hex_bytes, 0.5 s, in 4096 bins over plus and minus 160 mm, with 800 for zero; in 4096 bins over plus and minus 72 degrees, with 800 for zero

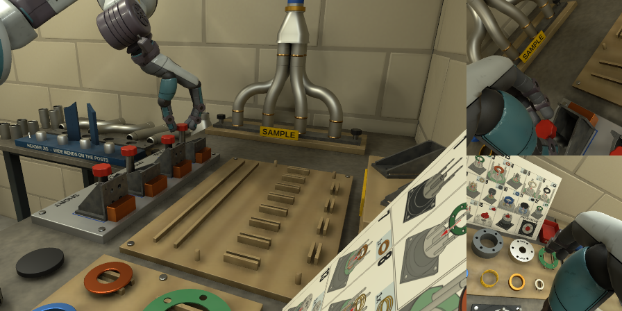R -343 -26 208, 0 100 0, 70 0 -71, 119, tips 21 -14 152, 30 130 154, 6 130 155. L -124 201 808, -1 100 0, -79 0 -61, 29, tips 22 -35 154, 34 -83 155, 9 -84 155. Base. Camera 295, 1 33 94, 100 -2 0

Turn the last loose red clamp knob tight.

8008008008008008000008008008008008008008008008008027FF805800800800F0B80678A7DC7F88637EE80084C7EC800800800
